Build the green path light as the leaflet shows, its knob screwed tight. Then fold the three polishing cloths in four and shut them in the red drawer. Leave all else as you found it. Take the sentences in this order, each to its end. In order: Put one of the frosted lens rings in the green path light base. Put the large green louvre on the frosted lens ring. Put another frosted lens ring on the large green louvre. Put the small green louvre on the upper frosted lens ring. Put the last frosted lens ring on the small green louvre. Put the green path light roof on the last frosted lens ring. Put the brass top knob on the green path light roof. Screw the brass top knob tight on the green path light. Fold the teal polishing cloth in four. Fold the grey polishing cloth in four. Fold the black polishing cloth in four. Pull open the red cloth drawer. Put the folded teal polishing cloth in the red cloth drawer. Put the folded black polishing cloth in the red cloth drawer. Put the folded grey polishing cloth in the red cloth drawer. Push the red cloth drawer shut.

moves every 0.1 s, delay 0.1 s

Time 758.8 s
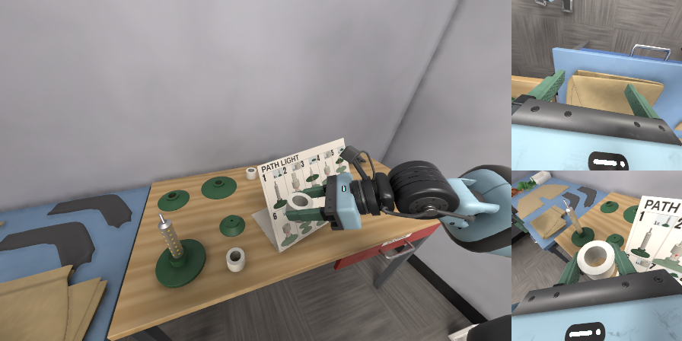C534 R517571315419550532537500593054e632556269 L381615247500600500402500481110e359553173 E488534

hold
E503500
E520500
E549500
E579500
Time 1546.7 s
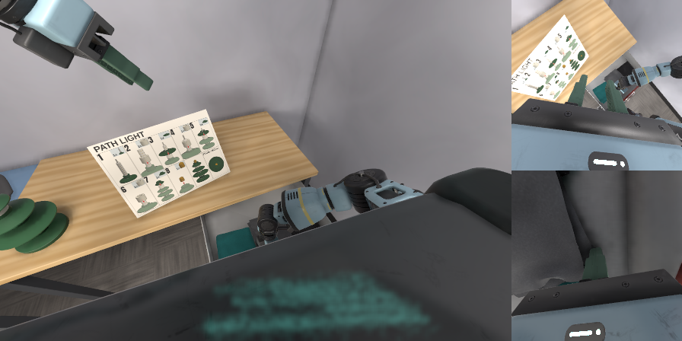C548 R511688298506596472537472412000e571592311 L447530327528582549587500450035e379528264 E483549

R494501499
R494500500
R494500500
R494501500
R495501500
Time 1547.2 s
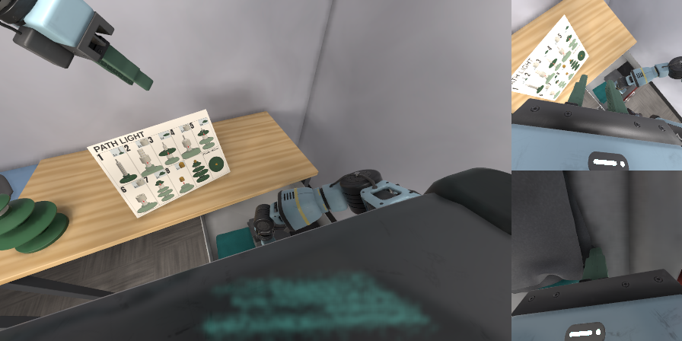C548 R508688297506596472537472412000e568592310 L447530327528582549587500450035e379528264 E483549

R495500500
R496500499
hold
hold
hold
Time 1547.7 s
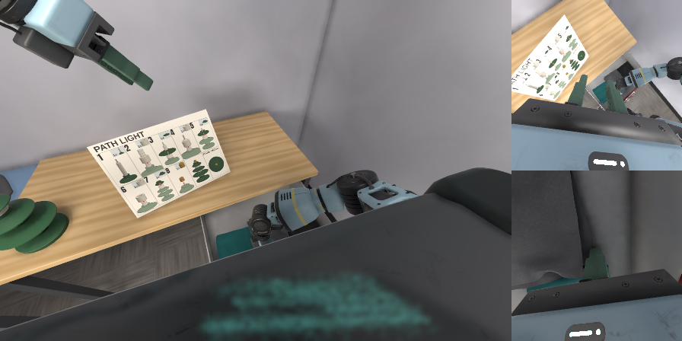C548 R506688297506596472537472412000e567593310 L447530327528582549587500450035e379528264 E483549

R500498500
R500496500
R500494501
R500492501
R500485500
R499476499
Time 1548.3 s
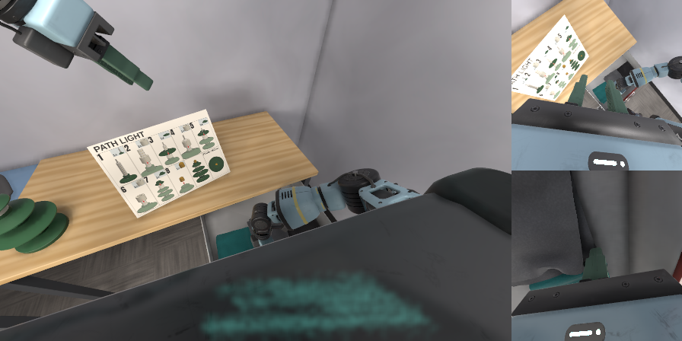C548 R506685297506596472537472412000e569590312 L447530327528582549587500450035e379528264 E483549

R499472500
R500474500
R500484499
R500495500
hold
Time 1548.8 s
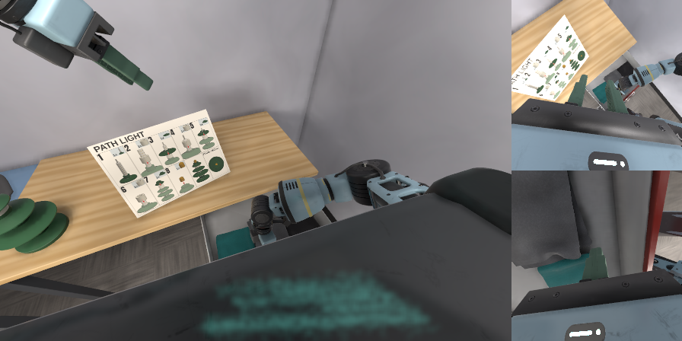C548 R506673297506596472537472412000e572586314 L447530327528582549587500450035e379528264 E483549

hold
R503488498502500503500
R507476496505501506500
R509471496506501507500
R508471495505501507500e526483501
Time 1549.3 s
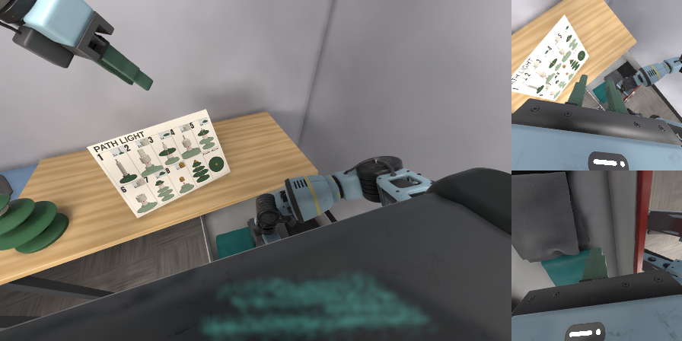C548 R508665296499598478538480410000e580582314 L447530327528582549587500450035e379528264 E483549

R508472495505501507500e525483500
R508474495506500507510
R511483493508500509506
R513492491509499511507
R515497489510498511500
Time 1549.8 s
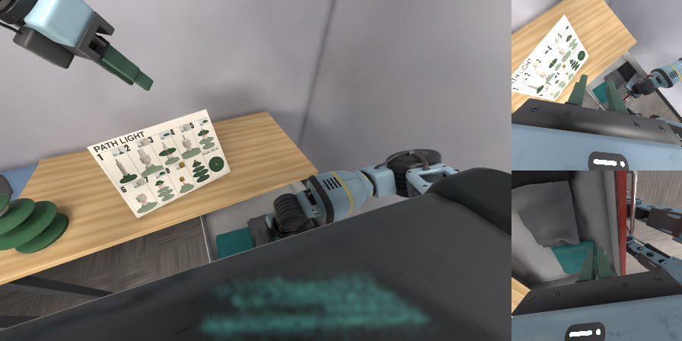C548 R514654293483598492540499408002e596576311 L447530327528582549587500450035e379529264 E483549

R514497490511499511506
R514496490511499512500
R514495490510498512507
R514495490510498512500
R514496490511499511503
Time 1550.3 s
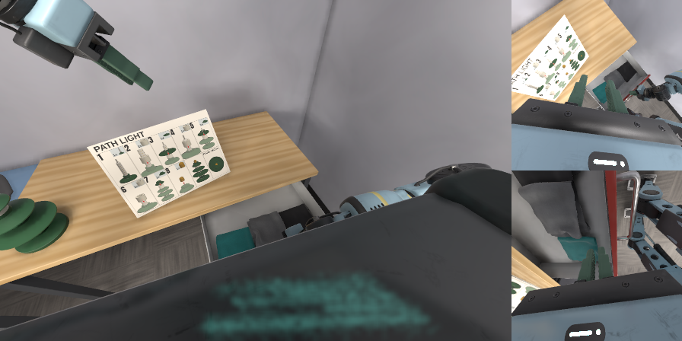C548 R521651287462592510539526412008e614575298 L447530327528582549587500450035e379528264 E483549

R515496490511499511500
R515496490511499512504
R514500490511498511500
R514504491512496510504
R514507492512496509500
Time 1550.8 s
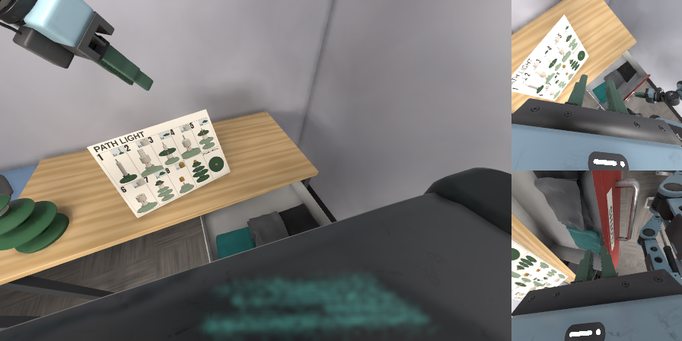C548 R529651282443578526534551421019e627571282 L447530327528582549587500450035e379528264 E483549

R514507491512496509505
R514507491512496509500
R514507491513496509504
R514506490513496510500
R513505490512496510504
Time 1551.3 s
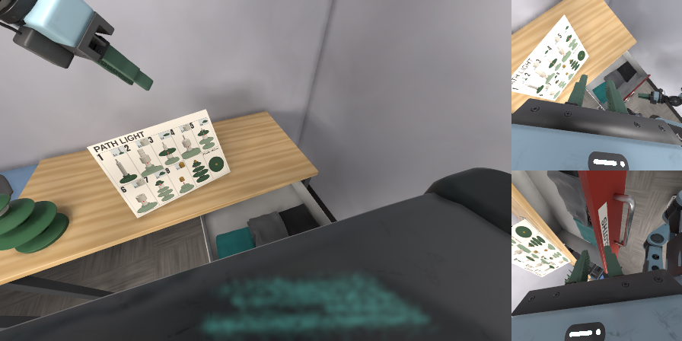C548 R537655276429560538528573437028e632571272 L447530327528582549587500450035e379528264 E483549

R513506490512496510500
R511507490511496509500
R504514490510497507500
R495522492510499505500
R491526493509500504500e481536499
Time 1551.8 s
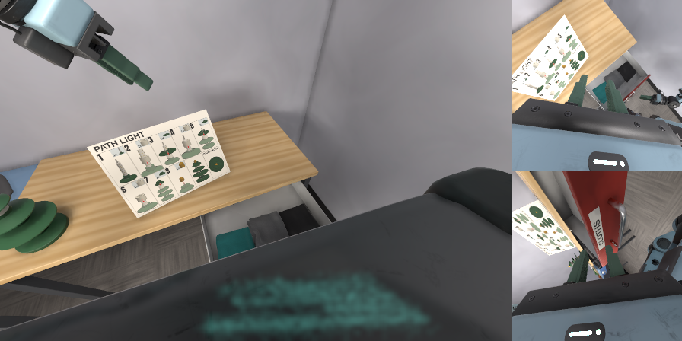C548 R541662271420540544519587455032e629580269 L447530327528582549587500450035e379528264 E483549

R491527494509500504500
R491527495509500504500
R491527494508500503500
R489523500505500502500
R488519505
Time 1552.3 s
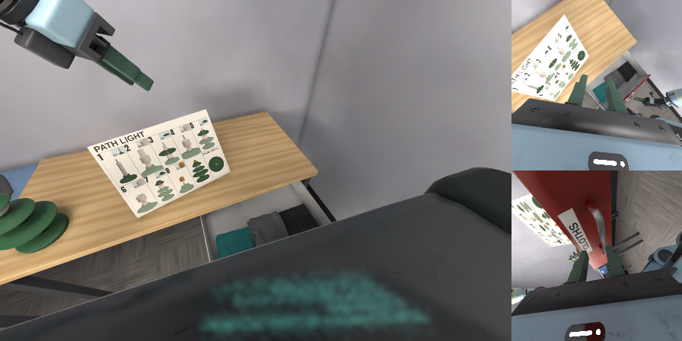C548 R535676269417528549513594468032e618597267 L447530328528582549587500450035e379529264 E483549

R492511506
hold
hold
hold
R499500500
R497501502
